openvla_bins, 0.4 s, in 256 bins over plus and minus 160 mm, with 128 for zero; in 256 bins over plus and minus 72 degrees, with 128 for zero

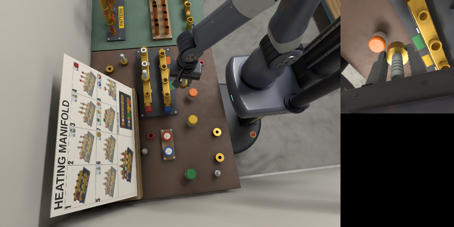R 52 -125 752, -2 32 95, -99 -13 2, 34. Base. Camera 801, 3 -31 -95

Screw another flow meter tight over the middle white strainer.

72 91 130 130 107 65 60 128 128 128
